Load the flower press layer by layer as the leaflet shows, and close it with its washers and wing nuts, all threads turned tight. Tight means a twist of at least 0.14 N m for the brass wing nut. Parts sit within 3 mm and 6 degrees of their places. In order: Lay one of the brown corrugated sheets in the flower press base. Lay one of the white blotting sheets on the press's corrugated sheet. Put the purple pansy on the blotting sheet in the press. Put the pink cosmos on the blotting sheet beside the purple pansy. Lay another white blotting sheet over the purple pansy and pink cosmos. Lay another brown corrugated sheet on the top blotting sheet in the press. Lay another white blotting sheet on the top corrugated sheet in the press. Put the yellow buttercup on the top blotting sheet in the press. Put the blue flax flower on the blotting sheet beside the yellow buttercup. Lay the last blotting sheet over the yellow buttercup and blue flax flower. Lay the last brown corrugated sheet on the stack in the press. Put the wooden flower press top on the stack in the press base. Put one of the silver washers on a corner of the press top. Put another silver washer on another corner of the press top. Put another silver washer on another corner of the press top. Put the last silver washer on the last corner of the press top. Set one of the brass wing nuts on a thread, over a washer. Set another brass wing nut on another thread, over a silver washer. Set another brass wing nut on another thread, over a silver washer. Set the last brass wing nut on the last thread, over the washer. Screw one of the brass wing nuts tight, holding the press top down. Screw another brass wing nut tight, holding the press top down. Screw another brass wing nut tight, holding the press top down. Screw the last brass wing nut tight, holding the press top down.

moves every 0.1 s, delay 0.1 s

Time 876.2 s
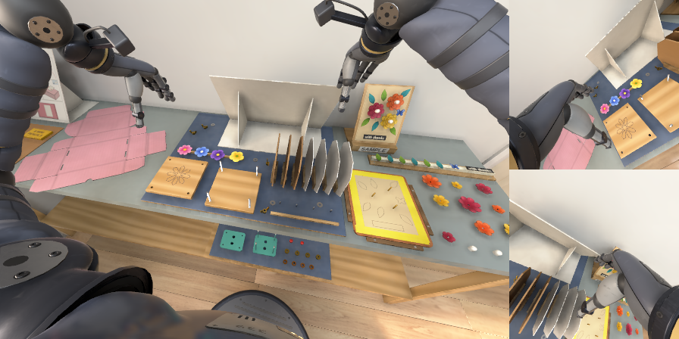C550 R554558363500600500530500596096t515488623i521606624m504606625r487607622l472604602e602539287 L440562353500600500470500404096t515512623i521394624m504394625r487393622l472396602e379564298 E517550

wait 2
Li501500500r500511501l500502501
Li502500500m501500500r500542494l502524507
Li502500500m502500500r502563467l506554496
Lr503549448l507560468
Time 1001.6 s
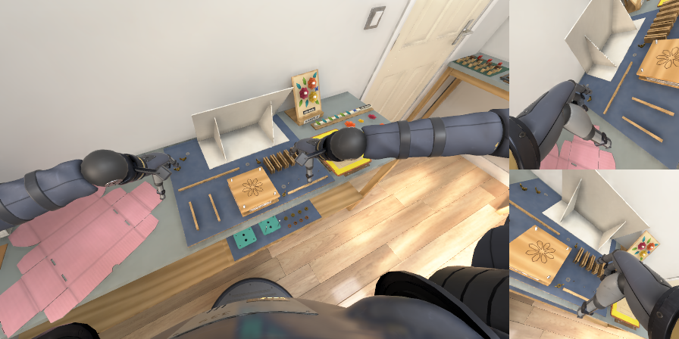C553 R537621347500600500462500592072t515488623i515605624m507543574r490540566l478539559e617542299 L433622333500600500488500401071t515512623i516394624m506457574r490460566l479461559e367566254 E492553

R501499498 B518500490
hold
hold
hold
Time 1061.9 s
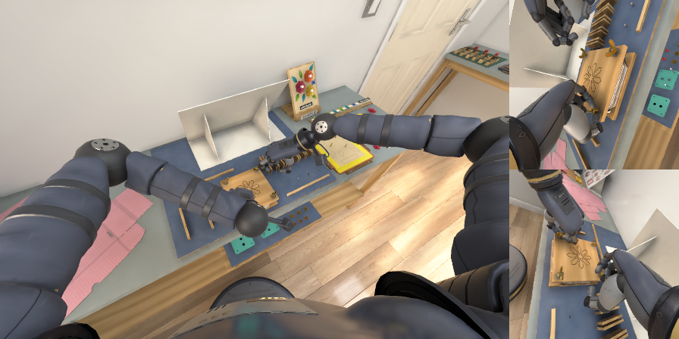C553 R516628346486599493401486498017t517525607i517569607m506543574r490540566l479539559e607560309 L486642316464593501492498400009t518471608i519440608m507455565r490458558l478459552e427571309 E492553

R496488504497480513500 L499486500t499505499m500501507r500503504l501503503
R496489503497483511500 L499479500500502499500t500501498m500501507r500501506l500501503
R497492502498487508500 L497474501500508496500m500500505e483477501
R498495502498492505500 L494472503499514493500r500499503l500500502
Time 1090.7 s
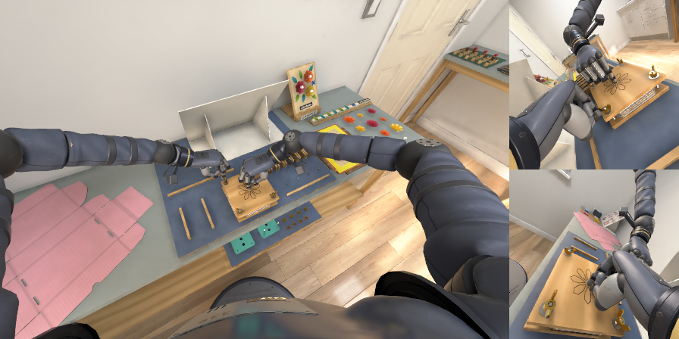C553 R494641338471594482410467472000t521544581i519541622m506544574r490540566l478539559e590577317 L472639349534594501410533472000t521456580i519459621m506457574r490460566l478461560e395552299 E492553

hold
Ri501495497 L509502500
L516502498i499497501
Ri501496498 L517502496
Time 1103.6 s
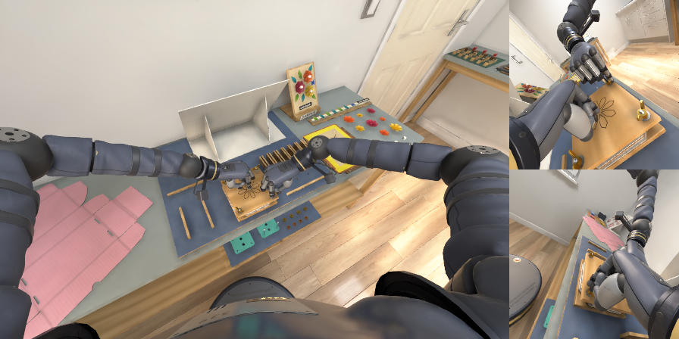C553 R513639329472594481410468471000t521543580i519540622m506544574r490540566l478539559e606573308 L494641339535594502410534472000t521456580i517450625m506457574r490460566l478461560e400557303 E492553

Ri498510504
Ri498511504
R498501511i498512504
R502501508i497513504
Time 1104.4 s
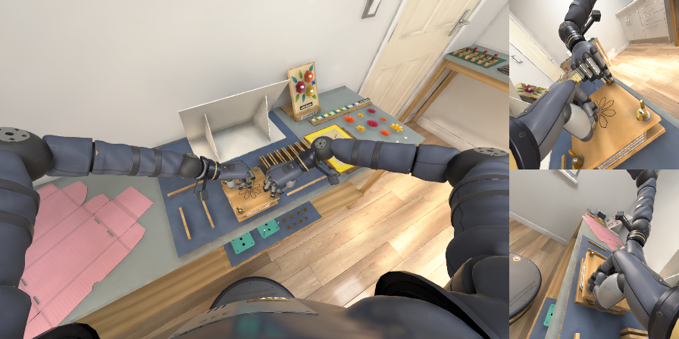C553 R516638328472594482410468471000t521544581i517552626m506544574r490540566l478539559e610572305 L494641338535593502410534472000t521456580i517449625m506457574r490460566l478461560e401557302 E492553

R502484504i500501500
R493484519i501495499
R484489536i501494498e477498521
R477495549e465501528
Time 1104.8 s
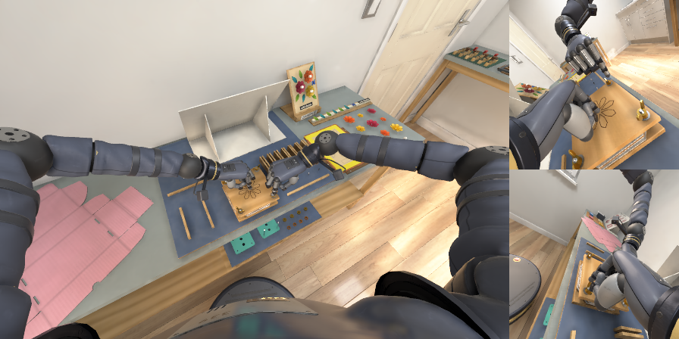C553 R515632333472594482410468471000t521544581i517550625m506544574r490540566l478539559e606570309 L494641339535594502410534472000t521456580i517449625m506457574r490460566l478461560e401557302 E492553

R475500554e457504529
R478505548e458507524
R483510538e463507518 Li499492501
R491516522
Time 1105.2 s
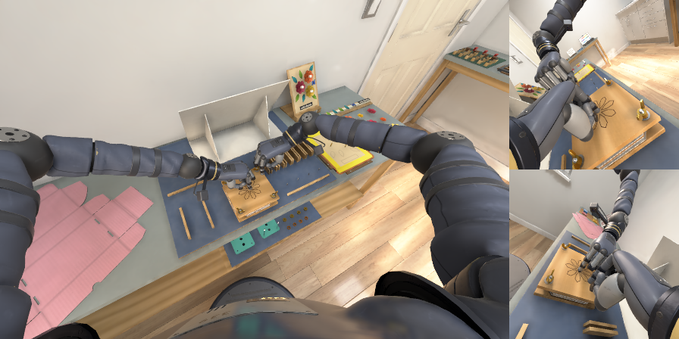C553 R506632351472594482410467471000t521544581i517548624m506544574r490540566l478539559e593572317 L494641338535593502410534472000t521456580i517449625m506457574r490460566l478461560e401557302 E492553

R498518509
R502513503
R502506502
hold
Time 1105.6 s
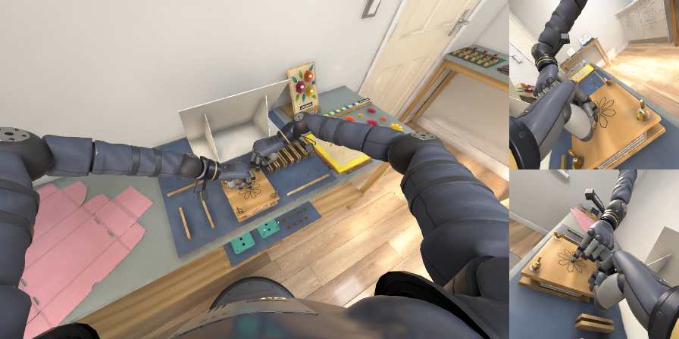C553 R504637356472594482410468471000t521544581i517548624m506544574r490540566l478539559e586575319 L494641338535594502410534472000t521456580i517449625m506457574r490460566l478461560e401557302 E492553

hold
hold
R495502501
R490502501
R486502508
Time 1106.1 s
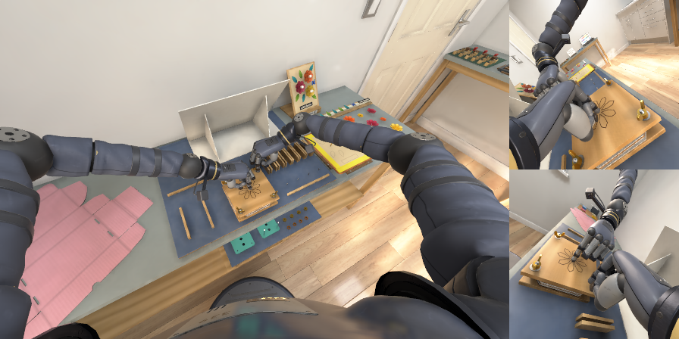C553 R503638356472594482410468471000t521544581i517548624m506544574r490540566l478539559e586576319 L494641338535594502410534472000t521456580i517450625m506457574r490460566l478461560e401557302 E492553

R487502518
R497501525i499504502
R508501526i499504502
R519502517i500502501 Li498492501
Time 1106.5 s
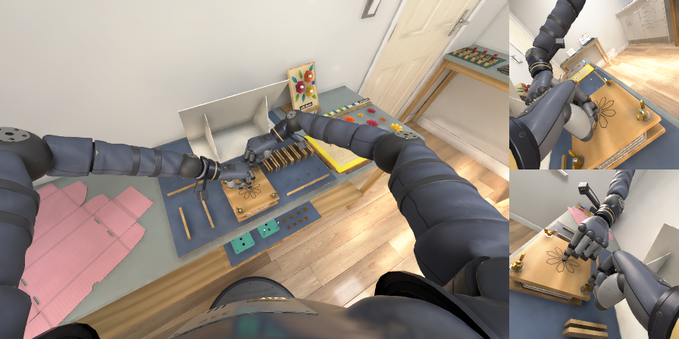C553 R498638361472594482410468471000t521544581i517549625m506544574r490540566l478539559e578577322 L494641338535594502410534472000t521456580i517449625m506457574r490460566l478461560e401557302 E492553

R523503504i500497499e513497497
R519503488i501495498e524496493
R508501479i501495499e526497491
R494502478e517499494
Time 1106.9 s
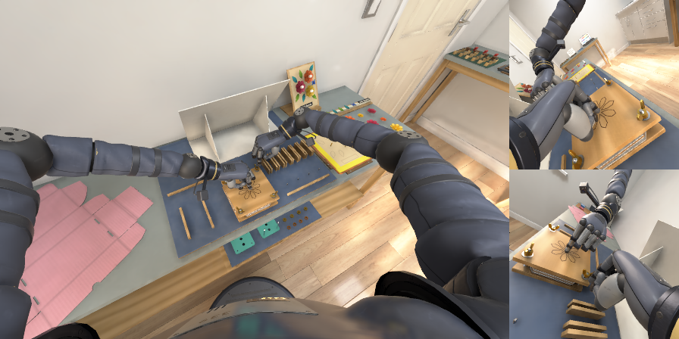C553 R506638362472594482410468471000t521544581i517550625m506544574r490540566l478539559e582576321 L494641338535594502410534472000t521456580i517450625m506457574r490460566l478461560e401557302 E492553

R483502485i500499500e504501498
R479502499e489502504
R481502512e478502508
R491502523i499505502e475502508
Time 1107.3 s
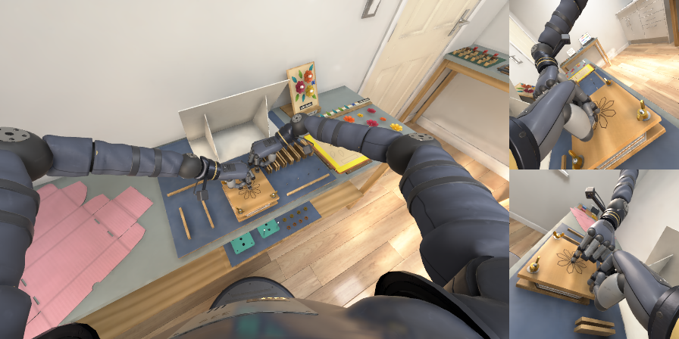C553 R501638356472594482410468471000t521544581i518544623m506544574r490540566l478539559e584576320 L494641338535594502410534472000t521456580i517450625m506457574r490460566l478461560e401557302 E492553

R503501529e478501507 Li498491501
R515502523i499503501e491500503
R522502511
R522502495
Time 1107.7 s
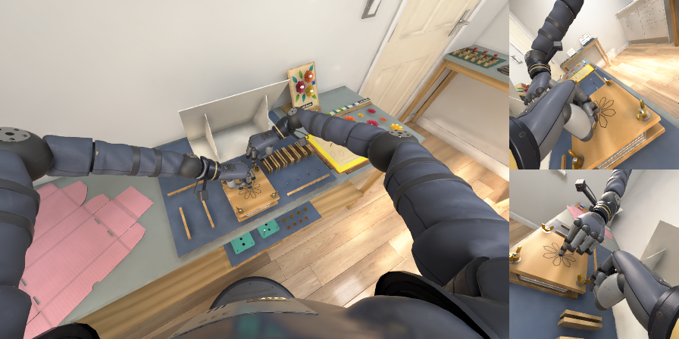C553 R501638364472594482410468471000t521544581i517551626m506544574r490540566l478539559e577576322 L494641338536593502410535472000t521456580i517449625m506457574r490460566l478461560e401557302 E492553

R514502482
R500502478i501497499
R488502479i501496499
R480502490i500499500e495499502
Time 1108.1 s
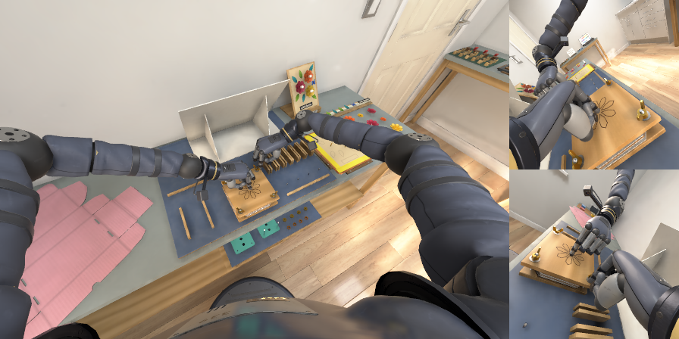C553 R506638358472594483410468472000t521544581i517548625m506544574r490540566l478539559e585576319 L494641338535594502410534472000t521456580i517450625m506457574r490460566l478461560e401557302 E492553

R479502505
R486502520
R496502527
R510501526i499503501
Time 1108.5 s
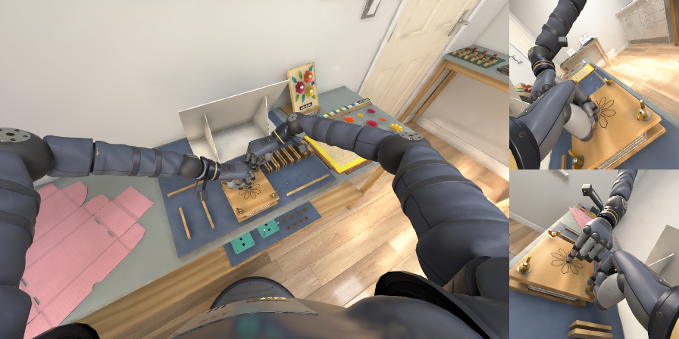C553 R499639358472594482410468471000t521544581i518545623m506544574r490540566l478539559e580577321 L494641339535594502410534472000t521456580i517449625m506457574r490460566l478461560e401558302 E492553

R520502518i500501500
R523502502
R518502487i500499500e526496493
R506502478i500497499e525496493
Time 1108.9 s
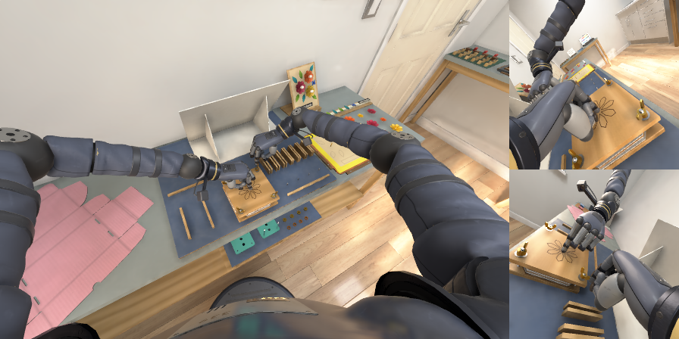C553 R504639364472594482410468471000t521544581i517551625m506544574r490540566l478539559e579577321 L494641338536593502410535472000t521456580i517449625m506457574r490460566l478461560e401558302 E492553

R493502477e517497494
R482503485i500499500
R478501499i500502501
R482502514i499502501
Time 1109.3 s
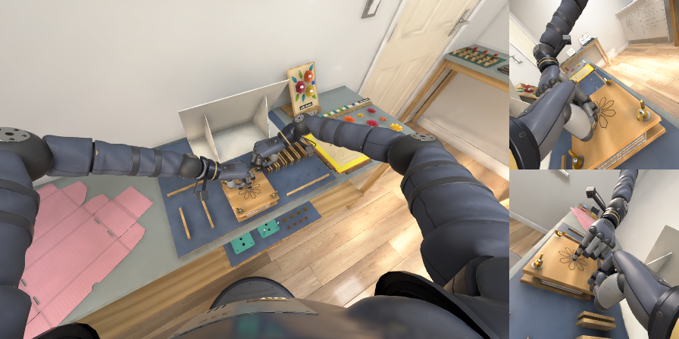C553 R503639356472594482410468472000t521544581i518545623m506544574r490540566l478539559e585576319 L494641338535594502410534472000t521456580i517450625m506457574r490460566l478461560e401557302 E492553

R491502525
R505502527i499503501
R517502522
R522502508
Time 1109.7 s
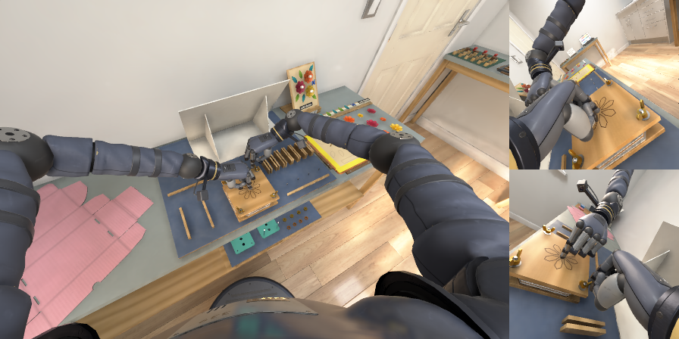C553 R499639362472594482410468471000t521544581i517549625m506544574r490540566l478539559e577577322 L494641338535594502410534472000t521456580i517449625m506457574r490460566l478461560e401557302 E492553

R521502493
R511502482i500497499e525496493 Li499493501
R499502478e520496494
R492502483i501497499
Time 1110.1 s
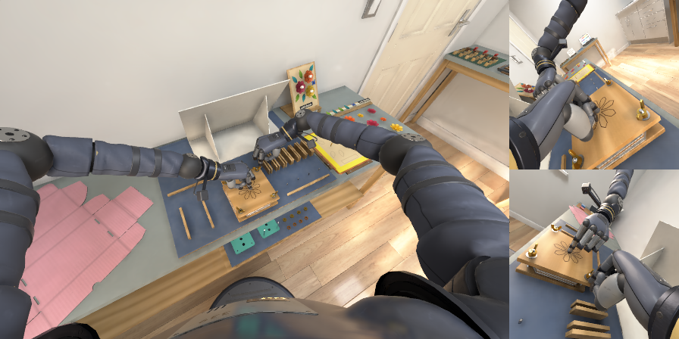C553 R506639361472594483410468472000t521544581i517550625m506544574r490540566l478539559e583577320 L494641338535594502410534472000t521456580i517449625m506457574r490460566l478461560e401557302 E492553

R491502492
R493501499i500501500
hold
hold
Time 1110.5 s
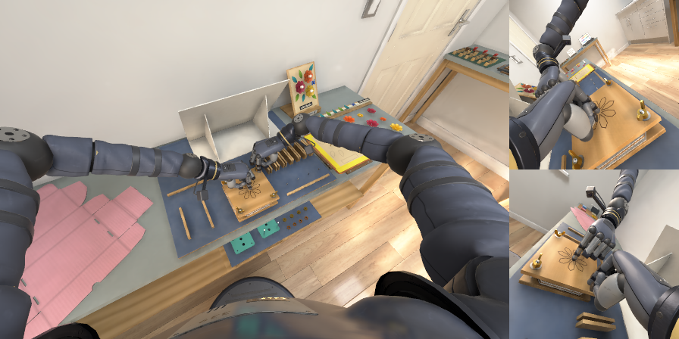C553 R503639356472594482410468471000t521544581i518543623m506544574r490540566l478539559e585576319 L494641338535594502410534472000t521456580i517450625m506457574r490460566l478461560e401557302 E492553

R500502502
R499502502 Li498491501
R493502504
R487502506i499502501
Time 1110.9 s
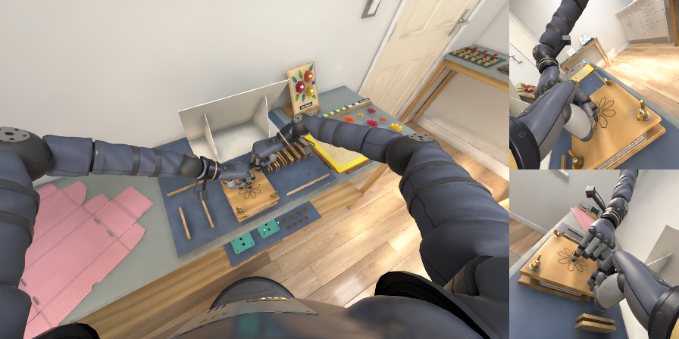C553 R503639356472594482410468471000t521544581i518543622m506544574r490540566l478539559e585576319 L494641338535594502410534472000t521456580i517450625m506457574r490460566l478461560e401557302 E492553

R486502508
R489502509
R494501507
R498501505
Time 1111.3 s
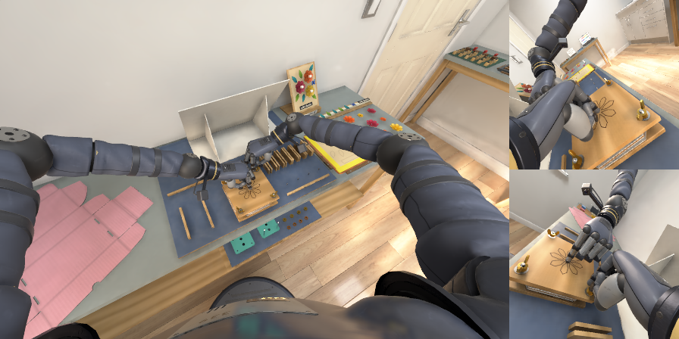C553 R498639357472594482410468471000t521544581i518543623m506544574r490540566l478539559e580577321 L494641338535594502410534472000t521456580i517449625m506457574r490460566l478461560e401557302 E492553

Ri500501500
hold
hold
R504502507
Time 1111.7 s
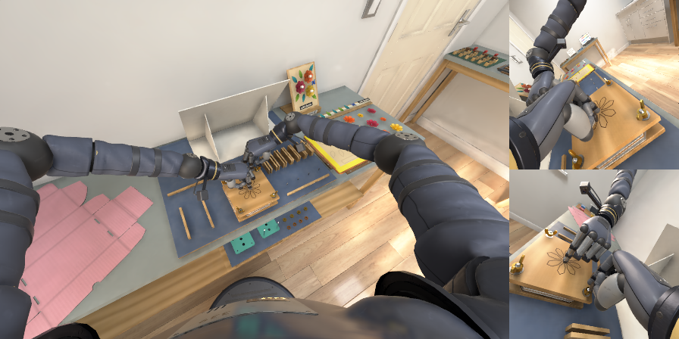C553 R497639358472594482410468471000t521544581i518544623m506544574r490540566l478539559e580577321 L494641338535594502410534472000t521456580i517449625m506457574r490460566l478461560e401557302 E492553

R506502511
R506502513i499500500
R505502513
R506502511i500497499
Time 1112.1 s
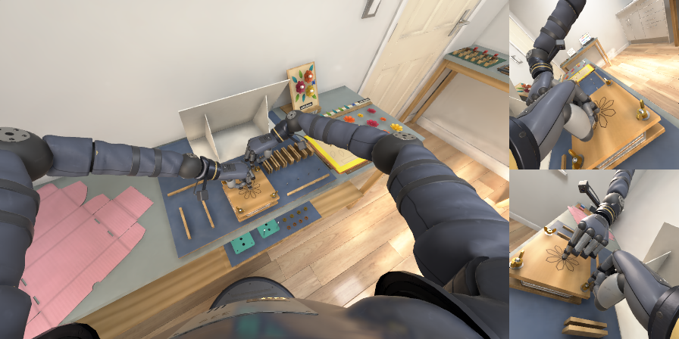C553 R499639361472594482410468471000t521544581i517548624m506544574r490540566l478539559e578577322 L494641338535594502410534472000t521456580i517449625m506457574r490460566l478461560e401557302 E492553

R507502510i501495498 Li499493501
R508502507i501494498
R507502504i501493497
R505502503i501492497
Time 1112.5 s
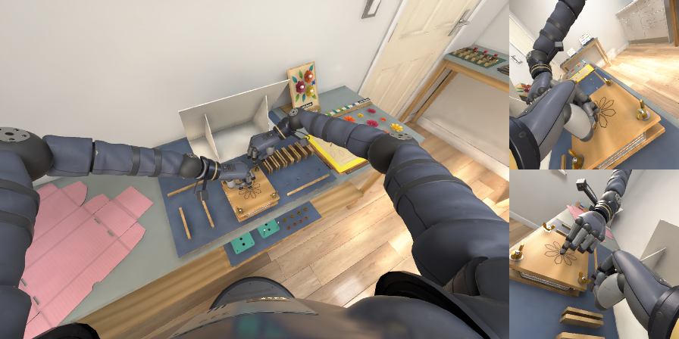C553 R501638364472594482410468471000t521544581i517547624m506543574r490540566l478539559e577578322 L494641338535593502410535472000t521456580i517449625m506457574r490460566l478461560e401557302 E492553

hold
Ri501492497
hold
R503502501i501495497
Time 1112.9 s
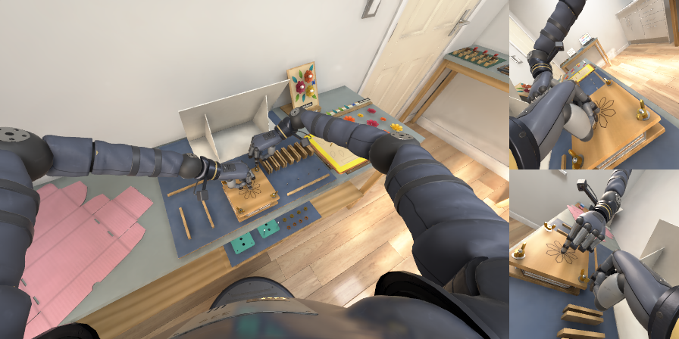C553 R502638364472594482410468471000t521544581i518544623m506543574r490540566l478539559e577577322 L494641338535593502410535472000t521456580i517449625m506457574r490460566l478461560e401557302 E492553

R508502499e507496499
R513502497i501497498
R515502495i501493497
R513502494i501491497
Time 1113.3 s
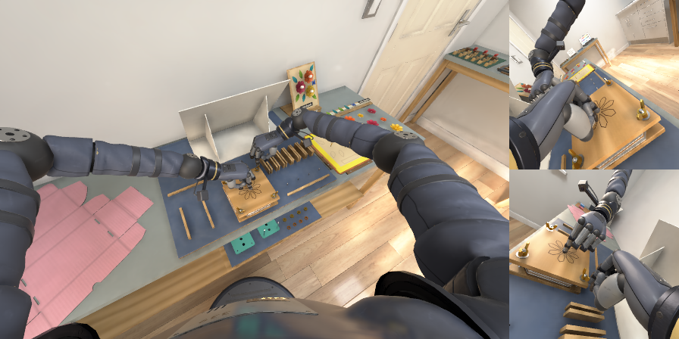C553 R504639363472594483410468472000t521544581i517549624m506544574r490540566l478539559e580577321 L495641338536593501410535472000t521456580i517449625m506457574r490460566l478461560e401557302 E492553

R510503494
Ri502487495
Ri503485494 Li498494501
hold
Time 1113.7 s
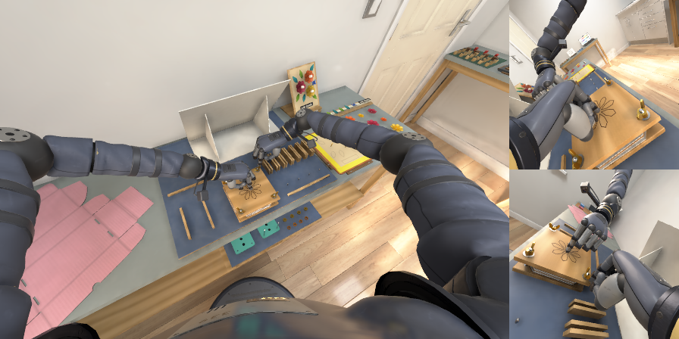C553 R506638362471594483410468472000t521544581i516553626m506544574r490540566l478539559e583576320 L495641338536593501410535472000t521456580i517449625m506457574r490460566l478461560e401557302 E492553

hold
R500503498i503484494
R494503501 L500516501
R492502502i502486494
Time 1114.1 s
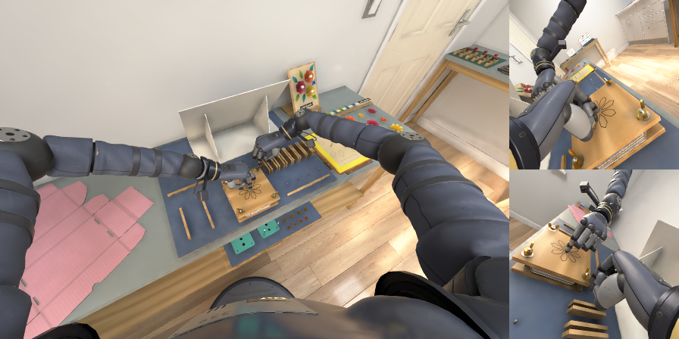C553 R505639363471594483410468472000t521544581i518549625m506544574r490540566l478539559e582577320 L495641338536593501410535472000t521456580i517449625m506457574r490460566l478461560e401557302 E492553

R492501502i501486494 L500515501
R495494502i501489495 L500507501
R500485502i501492496 L499497500
R513477499i499502501e520485498 L499483500
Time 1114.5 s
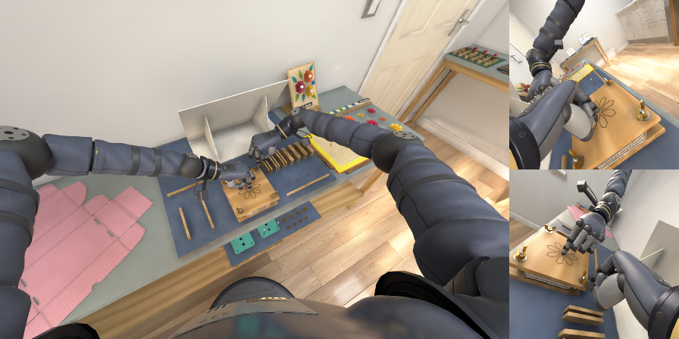C553 R502637363472594482410468472000t521543581i519540621m506544574r490540566l478539559e578577321 L494641338535594501410534472000t521456580i517449625m506457574r490460566l478461560e401557302 E492553

R525473494i499506502e530482494 L495469497
R538472489i498508503e539481488 L480467485i500502499
R546473486i499505502 L466472474i501504499
R550474487 L457476468
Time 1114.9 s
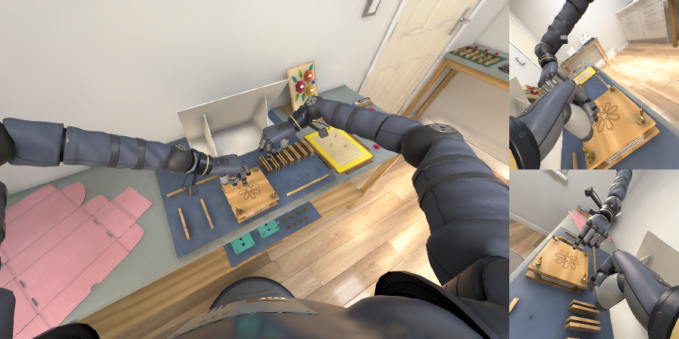C553 R514625360472594482410468472000t521543581i518545623m506544574r490540566l478539559e590569318 L488629333534594501410532471000t521456580i517451625m506457574r490460566l478461560e396546299 E492553

R549475488i500502501 L455477468
R545478489e532485479 L456477468
R538481490 L457478468
R528487493 L461480470e473481454
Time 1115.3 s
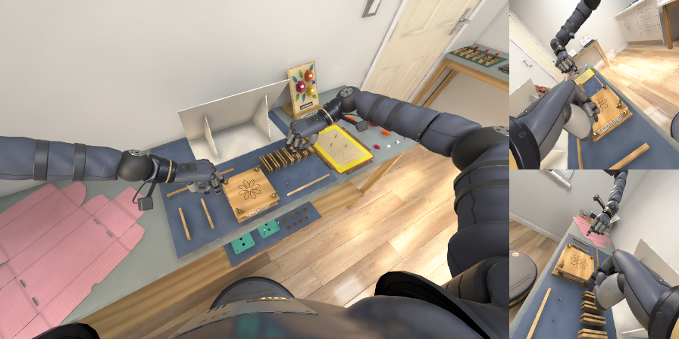C553 R534615355472594482410468472000t521544581i518548624m506544574r490540566l478539559e607563309 L470619320534594502410533471000t521456580i517452625m506457574r490460566l478461560e381535282 E492553

R518491496 L466483474e473495452
R508496498 L474488482e478504460
R502499500 L483492489e486506473
L491496495e494503487
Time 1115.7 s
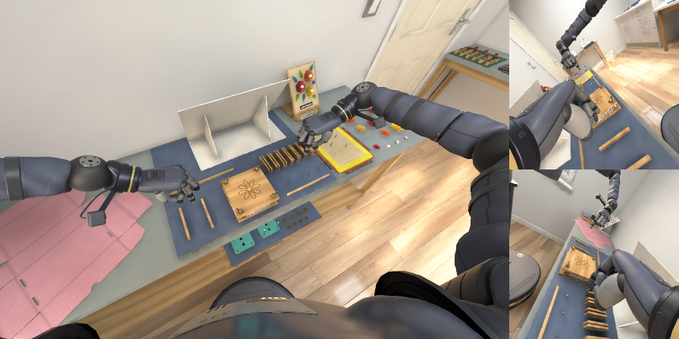C553 R541611353472594482410468471000t521544581i518548624m506544574r490540566l478539559e612561305 L457613310534594502410533471000t521456580i517452625m506457574r490460566l478461560e370532263 E492553

Le498501495
hold
hold
hold
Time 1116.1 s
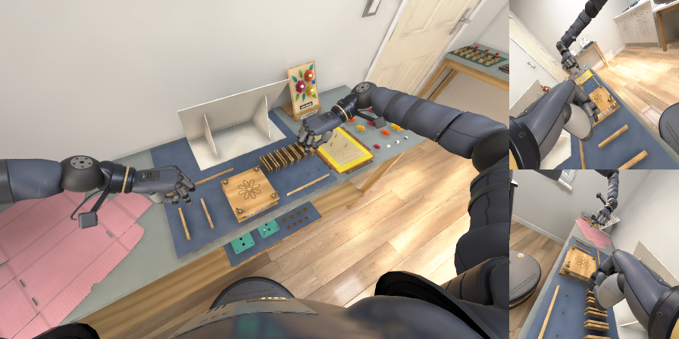C553 R541612353472594482410467471000t521544581i518548624m506544574r490540566l478539559e612561305 L455612309534594501410533472000t521456580i517452625m506457574r490460566l478461560e368533259 E492553

hold
R499500499 L500500499
R499500498 L501499498
R499499498 L501499498
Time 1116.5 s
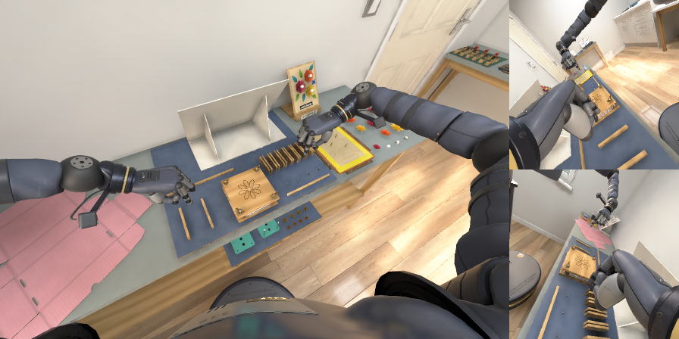C553 R541611353472594482410468471000t521544581i518548624m506544574r490540566l478539559e612561305 L455611309534594501410533472000t521456580i517452625m506457574r490460566l478461560e368532259 E492553

hold
hold
hold
hold
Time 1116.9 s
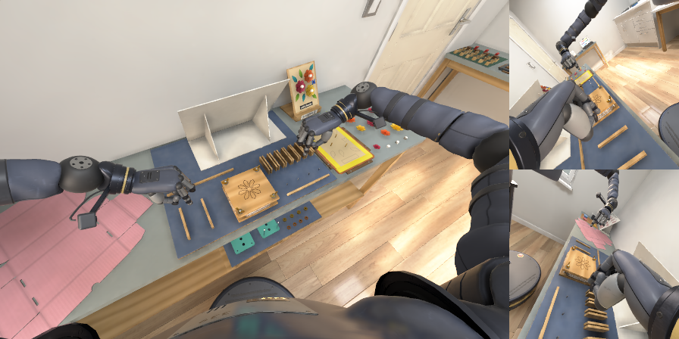C553 R541611353472594482410468471000t521544581i518548624m506544574r490540566l478539559e612561305 L456611309534594501410533472000t521456580i517452625m506457574r490460566l478461560e368532259 E492553

hold
hold
hold
hold
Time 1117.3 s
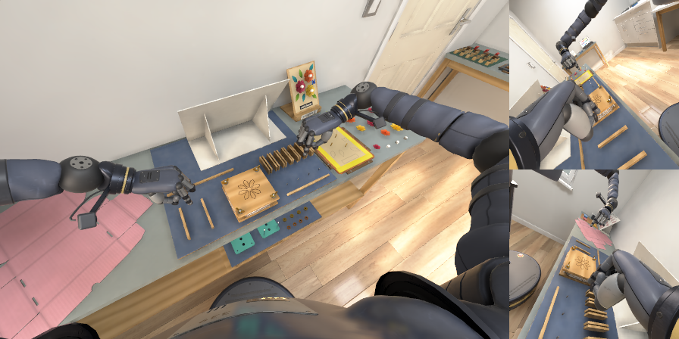C553 R541611353472594482410468471000t521544581i518548624m506544574r490540566l478539559e612561305 L456611309534594501410533472000t521456580i517452625m506457574r490460566l478461560e368532259 E492553

hold
hold
hold
hold
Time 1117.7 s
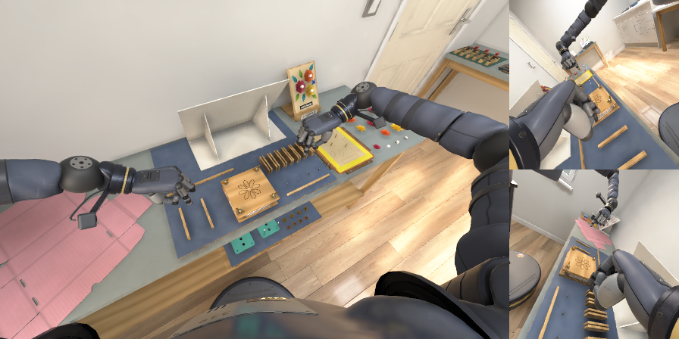C553 R541611353472594482410468471000t521544581i518548624m506544574r490540566l478539559e612561305 L456611309534594501410533472000t521456580i517452625m506457574r490460566l478461560e368532259 E492553

done
